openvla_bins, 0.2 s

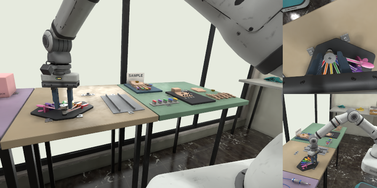R -290 42 546, -6 96 28, -98 -1 -18, 34. Camera 1060, 7 -96 -28

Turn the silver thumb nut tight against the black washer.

128 128 128 131 84 117 40
